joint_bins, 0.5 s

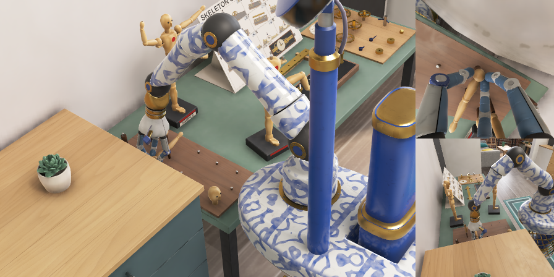R joints 3 45 7 96 13 34 -8, 592 70 802, 8 21 -97, 100 -3 8, 16, tips 0 -30 147, 8 4 148, -7 4 148. Torso joints 510. Base. Camera -543 1024 2121, 52 -55 -65, -77 -63 -8

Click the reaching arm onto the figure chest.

127 128 128 127 128 128 129 30 128 144 121 111 118 113 146 117 112 128 128 128 128
